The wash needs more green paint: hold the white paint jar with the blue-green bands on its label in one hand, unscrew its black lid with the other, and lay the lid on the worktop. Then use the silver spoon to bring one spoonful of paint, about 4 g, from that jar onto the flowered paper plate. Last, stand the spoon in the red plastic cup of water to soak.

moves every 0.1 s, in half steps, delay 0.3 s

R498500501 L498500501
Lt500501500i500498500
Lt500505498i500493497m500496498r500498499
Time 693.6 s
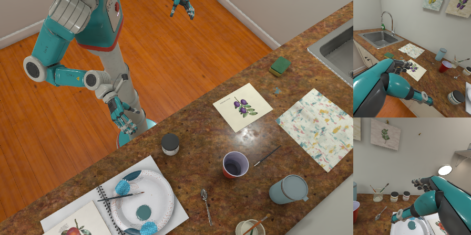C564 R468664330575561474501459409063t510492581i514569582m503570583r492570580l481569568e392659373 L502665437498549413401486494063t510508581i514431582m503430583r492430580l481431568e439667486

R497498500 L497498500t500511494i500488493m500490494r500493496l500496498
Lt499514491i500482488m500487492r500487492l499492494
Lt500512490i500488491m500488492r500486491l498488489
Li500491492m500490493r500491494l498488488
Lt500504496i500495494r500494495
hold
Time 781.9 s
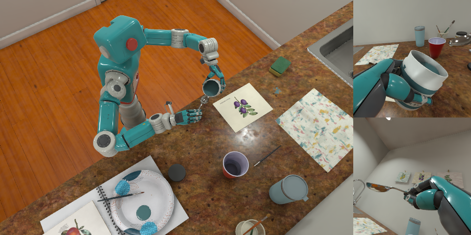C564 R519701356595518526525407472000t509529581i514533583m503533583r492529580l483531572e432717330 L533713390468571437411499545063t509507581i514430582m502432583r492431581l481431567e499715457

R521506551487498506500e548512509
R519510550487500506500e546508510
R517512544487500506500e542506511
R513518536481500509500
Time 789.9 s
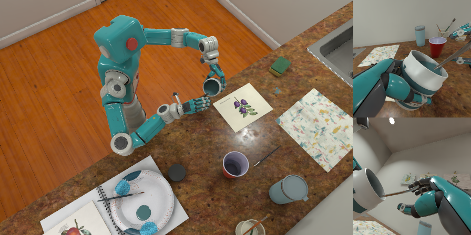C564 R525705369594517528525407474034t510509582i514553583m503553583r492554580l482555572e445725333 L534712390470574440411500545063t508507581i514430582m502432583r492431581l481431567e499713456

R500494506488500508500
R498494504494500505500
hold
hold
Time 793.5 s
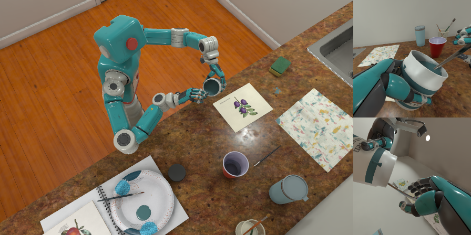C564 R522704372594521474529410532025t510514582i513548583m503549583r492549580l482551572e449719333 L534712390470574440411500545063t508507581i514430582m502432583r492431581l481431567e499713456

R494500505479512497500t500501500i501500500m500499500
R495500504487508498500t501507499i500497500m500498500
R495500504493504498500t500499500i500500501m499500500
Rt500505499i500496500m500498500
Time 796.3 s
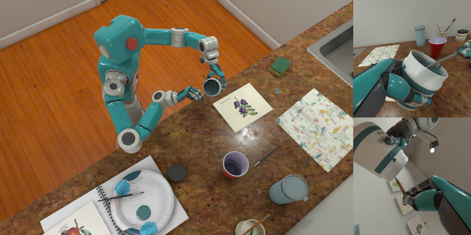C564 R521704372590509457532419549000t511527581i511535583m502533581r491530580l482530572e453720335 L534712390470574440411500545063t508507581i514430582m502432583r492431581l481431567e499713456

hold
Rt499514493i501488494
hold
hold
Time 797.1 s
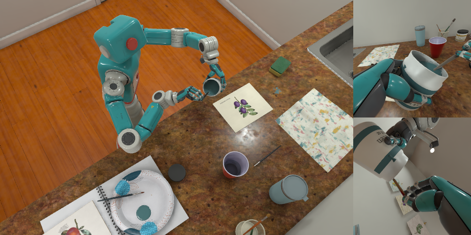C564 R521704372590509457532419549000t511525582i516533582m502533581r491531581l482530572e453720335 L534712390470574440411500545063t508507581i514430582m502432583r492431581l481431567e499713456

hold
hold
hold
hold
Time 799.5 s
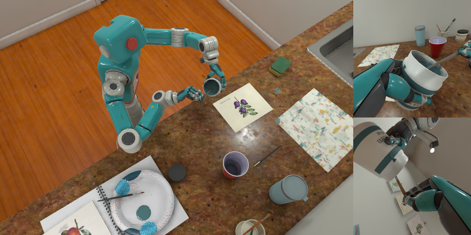C564 R521704372590509457532419549000t510526581i511534582m503532581r491530580l482530572e453720335 L534712390470574440411500545063t508507581i514430582m502432583r492431581l481431567e499713456

hold
hold
hold
Rt497515493i502488495r502496498
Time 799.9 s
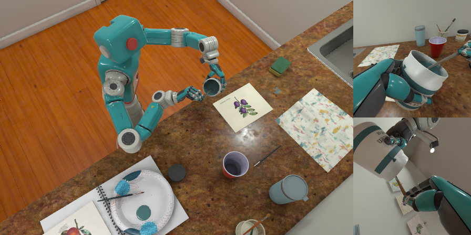C564 R521704372590509457532419549000t510526581i511534582m503532581r491530580l482530572e453720335 L534712390470574440411500545063t508507581i514430582m502432583r492431581l481431567e499713456

hold
hold
hold
hold
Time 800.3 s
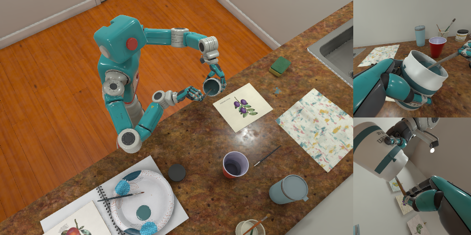C564 R521704372590509457532419549000t510526581i512534583m503532582r492530581l482530572e453720335 L534712390470574440411500545063t508507581i514430582m502432583r492431581l481431567e499713456

Ri501489495r501496498
hold
hold
hold
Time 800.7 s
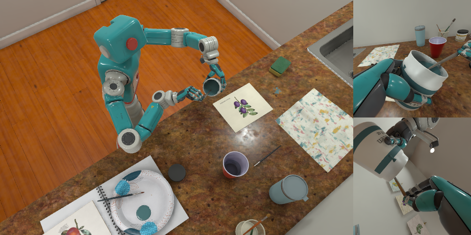C564 R521704372590509457532419549000t509526581i512534583m503532582r492530581l482530572e453720335 L534712390470574440411500545063t508507581i514430582m502432583r492431581l481431567e499713456

hold
hold
hold
hold
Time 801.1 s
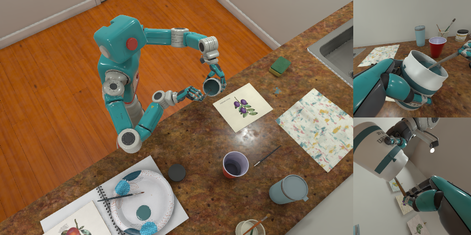C564 R521704372590509457532419549000t509526581i511534583m503532582r492530581l482530572e453720335 L534712390470574440411500545063t508507581i514430582m502432583r492431581l481431567e499713456

hold
hold
Rt499515493r500497498
hold
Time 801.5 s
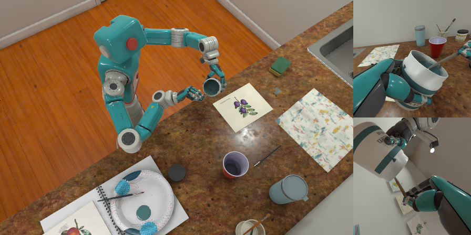C564 R521704372590509457532419549000t509526581i511534583m503532582r492530581l482530572e453720335 L534712390470574440411500545063t508507581i514430582m502432583r492431581l481431567e499713456

hold
hold
hold
hold
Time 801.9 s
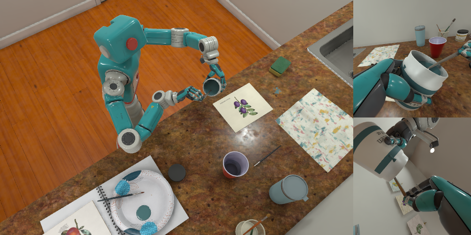C564 R521704372590509457532419549000t509526581i511534583m503533582r492531581l482530572e453720335 L534712390470574440411500545063t508507581i514430582m502432583r492431581l481431567e499713456

hold
hold
hold
hold
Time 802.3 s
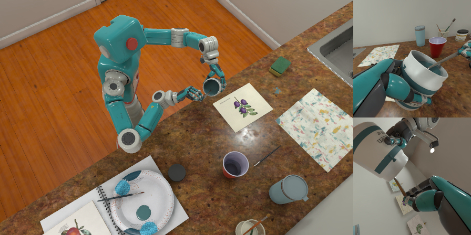C564 R521704372590509457532419549000t509526581i511534583m503533582r491531580l482530572e453720335 L534712390470574440411500545063t508507581i514430582m502432583r492431581l481431567e499713456

hold
hold
hold
hold
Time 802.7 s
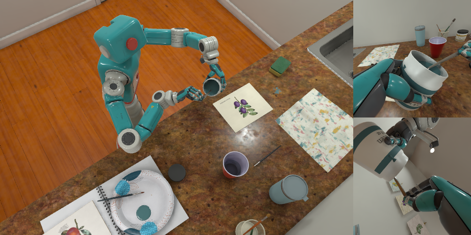C564 R521704372590509457532419549000t509526581i511534583m503533582r491531580l482530572e453720335 L534712390470574440411500545063t508507581i514430582m502432583r492431581l481431567e499713456

hold
hold
Rt500515493m500499499
hold
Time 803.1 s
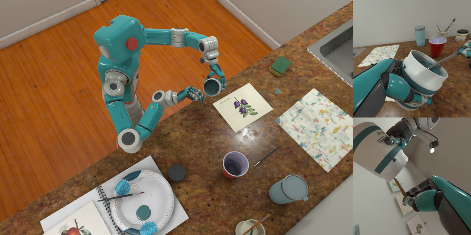C564 R521704372590509457532419549000t509526581i511534583m503533582r491531580l482530572e453720335 L534712390470574440411500545063t508507581i514430582m502432583r492431581l481431567e499713456

hold
hold
hold
hold
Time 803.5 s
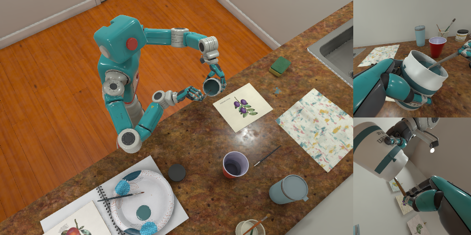C564 R521704372590509457532419549000t509526581i511534583m503533581r491531581l482530572e453720335 L534712390470574440411500545063t508507581i514430582m502432583r492431581l481431567e499713456

hold
hold
hold
hold
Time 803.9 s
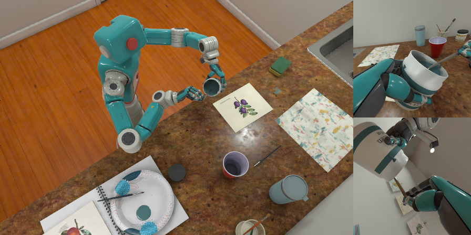C564 R521704372590509457532419549000t509526581i511534583m503533581r491531581l482530572e453720335 L534712390470574440411500545063t508507581i514430582m502432583r492431581l481431567e499713456

hold
hold
hold
hold
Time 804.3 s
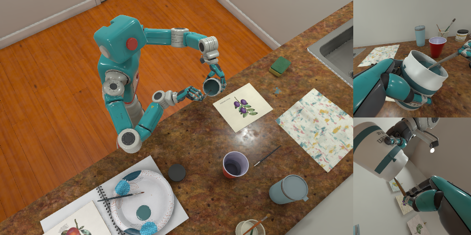C564 R521704372590509457532419549000t509526581i511534583m503533581r491531581l482530572e453720335 L534712390470574440411500545063t508507581i514430582m502432583r492431581l481431567e499713456

hold
hold
hold
hold
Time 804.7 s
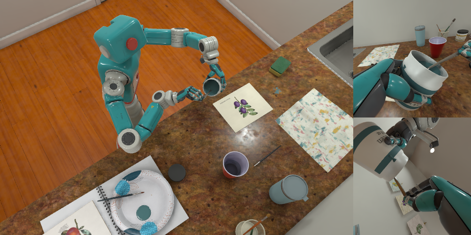C564 R521704372590509457532419549000t509526581i511534583m503533581r491531581l482530572e453720335 L534712390470574440411500545063t508507581i514430582m502432583r492431581l481431567e499713456

hold
hold
hold
hold
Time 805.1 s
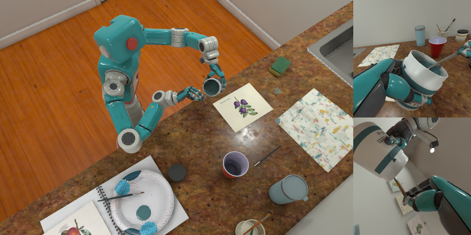C564 R521704372590509457532419549000t509526581i511534583m503533581r491531581l482530572e453720335 L534712390470574440411500545063t508507581i514430582m502432583r492431581l481431567e499713456

hold
hold
hold
R498500501500498497500
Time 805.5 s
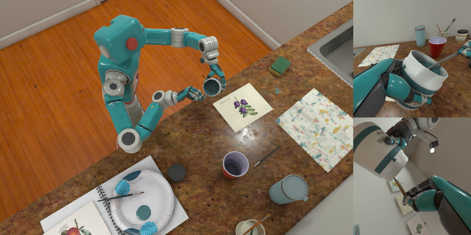C564 R521704372590509457532419549000t509526581i511534583m503533581r491531581l482530572e453720335 L534712390470574440411500545063t508507581i514430582m502432583r492431581l481431567e499713456

R496502498503498495500
R493506495506494489500
R492508494508492485500
R489510491510492481500
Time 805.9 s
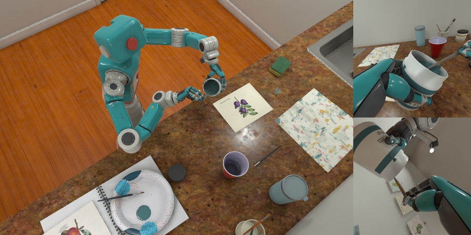C564 R521704372590508457530418549000t509526581i511534583m503533581r491531581l482530572e452721335 L534712390470574440411500545063t508507581i514430582m502432583r492431581l481431567e499713456

R491510489511492480500
R492512491510492481500
R495512494510492481500
R496510495513492481500t500514494i501488495
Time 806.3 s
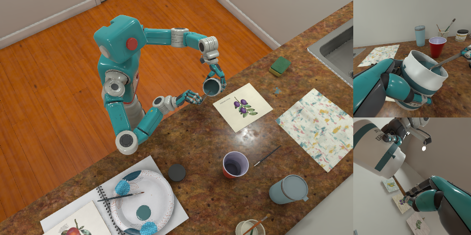C564 R520706370593500462518412544000t509526581i511534583m503533581r491531581l482530572e449723334 L534712390470574440411500545063t508507581i514430582m502432583r492431581l481431567e499713456

R496510495514492483500
R496510495514494485500
R497510497514496485500i498492497
R497508500517498486500
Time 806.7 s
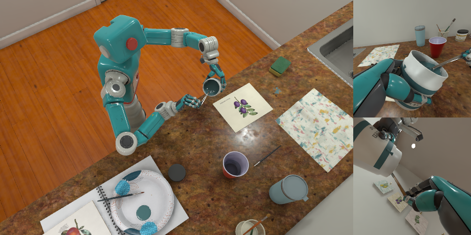C564 R519709368594490468503407537000t510526581i514534583m503533581r491531580l482530572e448726334 L534712390470574440411500545063t508507581i514430582m502432583r492431581l481431567e499713456

R496506501518498487500
R496502501515500490500i499490496m500499500
R493498498512500492500e511500504
R493490495507500496500
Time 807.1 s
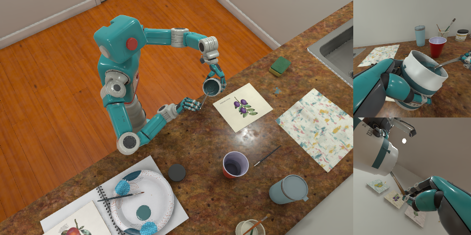C564 R519711367594484469492404526000t511526582i514535583m503533581r491531580l482530572e449729335 L534712390470574440411500545063t508507581i514430582m502432583r492430581l481431567e499713456

R493486492504500499500i497494497
R493486495i496496498
R495490497
Ri498493497
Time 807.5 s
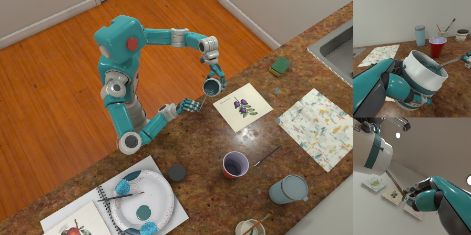C564 R518710366593482467488403519000t511524582i518533583m503533582r491532581l482530572e451730336 L534712390470574440411500545063t508507581i514430582m502432583r492430581l481431567e499713456

Ri498490496
R497498503
hold
Ri500488494
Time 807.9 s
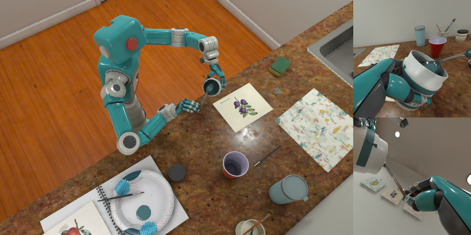C564 R518709365593482467488402518000t510526581i515535583m502533582r491532581l482530572e450729335 L534712390470574440411500545063t508507581i514430582m502432583r492430581l481431567e499713456

hold
hold
Ri498494497r502494497
Ri498496498
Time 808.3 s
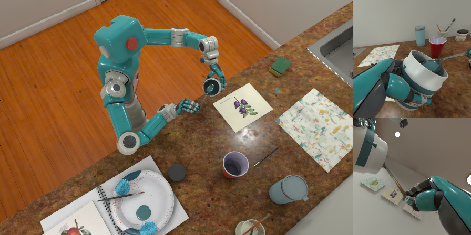C564 R518709365593482467488402518000t510525582i514534583m502533582r491532581l482530572e450729335 L534712390470574440411500545063t508507581i514430582m502432583r492430581l481431567e499713456

hold
Ri499492497
hold
hold
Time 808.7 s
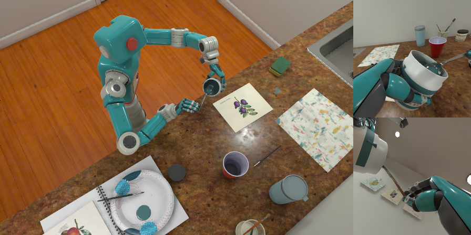C564 R518709365593482467488402518000t510525582i514534583m502533582r492532581l482530572e450729335 L534712390470574440411500545063t508507581i514430582m502432583r492430581l481431567e499713456

hold
hold
hold
hold
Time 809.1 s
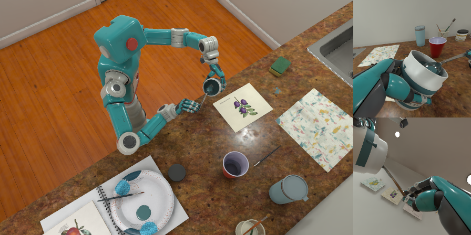C564 R518709365593482467488402518000t510525582i515534583m502533582r492532581l482530572e450729335 L534712390470574440411500545063t508507581i514430582m502432583r492430581l481431567e499713456

Rt501515493
hold
hold
hold
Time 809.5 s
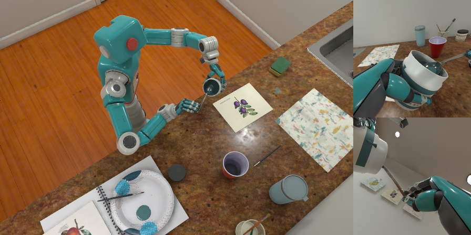C564 R518709365593482467488402518000t510525582i515534583m502533582r492532581l482530572e450729335 L534712390470574440411500545063t508507581i514430582m502432583r492430581l481431567e499713456

hold
hold
hold
hold
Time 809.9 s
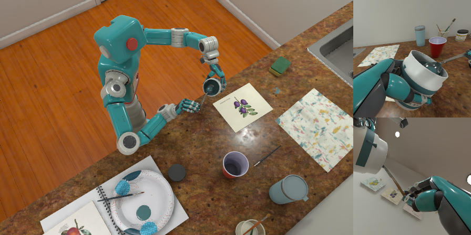C564 R518709365593482467488402518000t511525581i515534583m502533582r492532581l482530572e450729335 L534712390470574440411500545063t508507581i514430582m502432583r492430581l481431567e499713456

hold
hold
hold
hold
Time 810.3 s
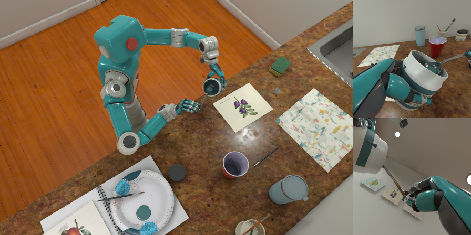C564 R518709365593482467488402518000t511525581i515534583m502533582r492532581l482530572e450729335 L534712390470574440411500545063t508507581i514430582m502432583r492430581l481431567e499713456

hold
hold
hold
hold
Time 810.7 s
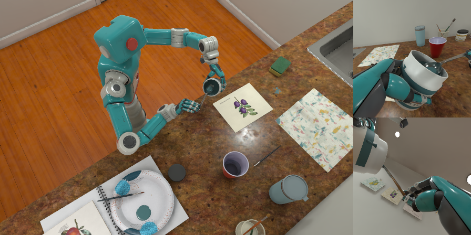C564 R518709365593482467488402518000t511525581i515534583m502533582r492532581l482530572e450729335 L534712390470574440411500545063t508507581i514430582m502432583r492430581l481431567e499713456

hold
Rt500515494i498491496m500498499r501494496
hold
hold
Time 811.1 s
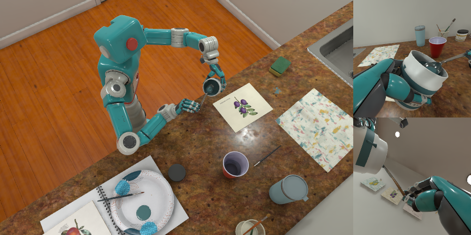C564 R518709365593482467488402518000t511525581i515534583m502533582r492531581l482530572e450729335 L534712390470574440411500545063t508507581i514430582m502432583r492430581l481431567e499713456

R500494506495500504500
R501490507489500509500
R504484510482502516500
R506480513476502521500
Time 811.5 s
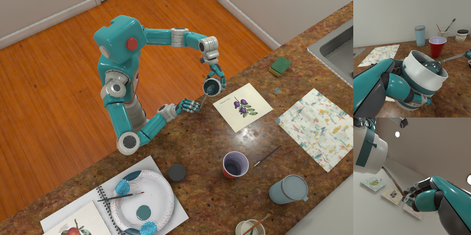C564 R518709365593482467488402518000t511524582i516533583m502532581r492530580l482530572e450729335 L534712390470574440411500545063t508507581i514430582m502432583r492430581l481431567e499713456

R506482516472500522500
R504488517470500521500
R502494514473500515500t501517493i497491496r501496498
R501496510481500511500
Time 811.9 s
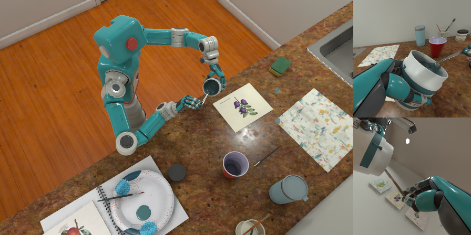C564 R519706367594490469500405532000t511524582i516533583m502532581r492530580l482530572e448726334 L534712390470574440411500545063t508507581i514430582m502432583r492430581l481431567e499713456

R501496507490500506500
R498498504i495491495
R496502501506500498500
R495506497515500493500
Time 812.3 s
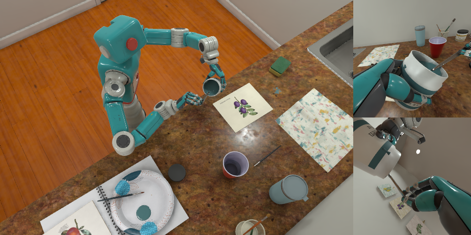C564 R520705369595495470510413548000t512523582i518532582m502532581r491530580l482530572e447722333 L534712390470574440411500545063t508507581i514430582m502432583r492430581l481431567e499713456

R493510495525500486500
R492516494532500482500i499491496
R492518494535500480500
R495518497537500478500
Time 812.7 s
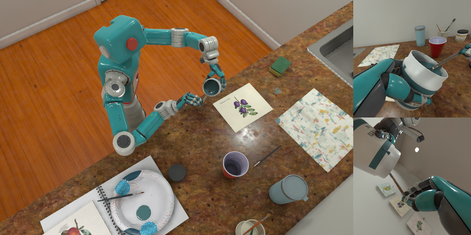C564 R520706368595494470507409542000t511524582i514533582m502532581r491530580l482530572e447723333 L534712390470574440411500545063t508507581i514430582m502432583r492430581l481431567e499713456

R495514497534500481500t499516493i501491496
R495508497527500485500
R493498492516500491500e508500503
R490490488
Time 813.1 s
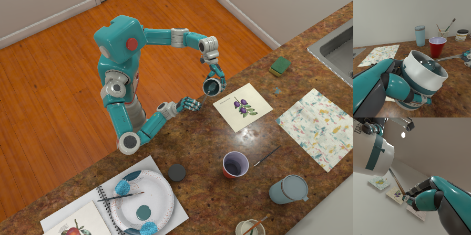C564 R519710367594488467493402517000t511525582i511534583m502532581r492529579l482530572e450729335 L534712390470574440411500545063t508507581i514430582m502432583r492430581l481431567e499713456

R490486488
R492488491
R495492497
hold
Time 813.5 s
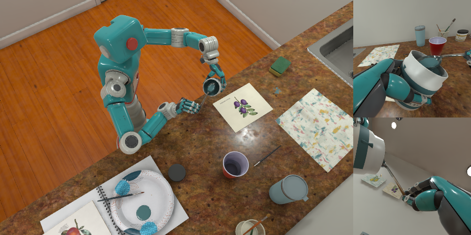C564 R518709364593487466488401507000t511525582i514534583m502532581r491530580l482530572e451730336 L534712390470574440411500545063t508507581i514430582m502432583r492430581l481431567e499713456

hold
hold
hold
Rt498516493i499489495m501498499
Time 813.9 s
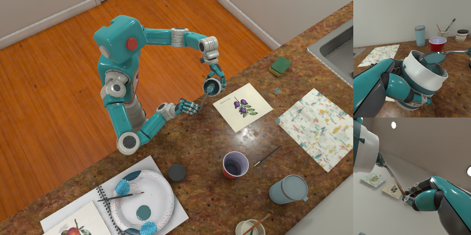C564 R517708363593487466488401507000t511525582i514534583m502532581r491530580l482530572e450729335 L534712390470574440411500545063t508507581i514430582m502432583r492430581l481431567e499713456

hold
hold
hold
hold
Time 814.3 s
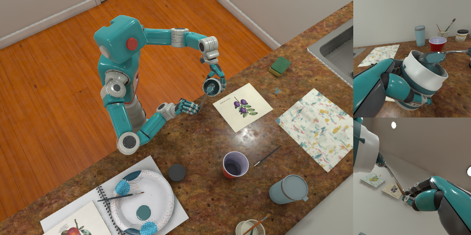C564 R517708363593487466488401507000t511525582i513534583m503532581r491530580l482530572e450729335 L534712390470574440411500545063t508507581i514430582m502432583r492430581l481431567e499713456

hold
hold
hold
Rt497516492i500490495m500499499r501497499
